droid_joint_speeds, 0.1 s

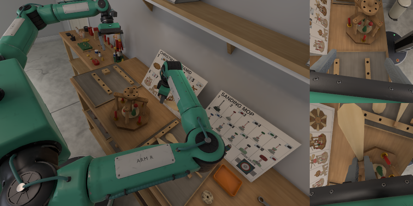R joints 99 30 -95 90 -81 88 -56, 629 -114 199, -1 2 -100, -90 -44 0, 13. L joints 105 60 -90 91 133 -87 -64, 579 285 328, -11 -61 -79, -99 17 1, 110. Torso joints 616. Base. Camera 181 -432 773, 52 42 -74, 74 -65 14

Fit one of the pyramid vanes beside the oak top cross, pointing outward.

[0.16, -0.20, 0.18, 0.19, 0.11, 0.15, -0.27, 1.00, 0.00, 0.00, 0.00, 0.00, 0.00, 0.00, 0.00, 0.00, 0.001, 0.000, 0.000, 0.00]
